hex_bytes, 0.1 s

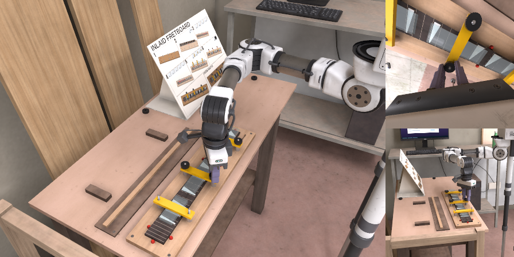R 47 693 668, 0 100 0, -14 0 99, 24. Base. Camera 753, -1 62 79, 100 2 0

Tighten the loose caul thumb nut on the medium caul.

7FC7FC801804807ADBDE5800800800
